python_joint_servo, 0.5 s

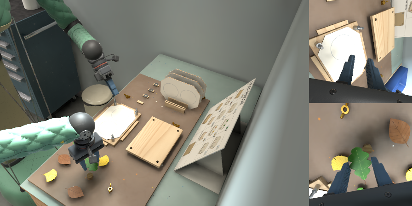R joints 52 33 -78 94 57 -82 77, 732 -102 81, 0 0 -100, -30 -95 0, 43. L joints -3 31 -22 126 13 -69 98, 620 207 153, 64 -16 -76, 65 -43 63, 24. Torso joints 933. Base. Camera 1178 -440 888, -35 64 -69, 86 51 3
right.servo_j([0.905, 0.583, -1.357, 1.644, 1.002, -1.437, 1.343])
right.gripper.move(0.043)
left.servo_j([-0.059, 0.543, -0.378, 2.202, 0.230, -1.212, 1.702])
left.gripper.move(0.024)
torso.move(0.933)
base.move(0.000, 0.000, 0.000)

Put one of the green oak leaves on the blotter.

right.servo_j([0.927, 0.420, -1.403, 1.648, 0.972, -1.502, 1.373])
right.gripper.move(0.040)
left.servo_j([0.198, 0.723, -0.416, 2.068, 0.662, -1.355, 1.368])
torso.move(0.934)
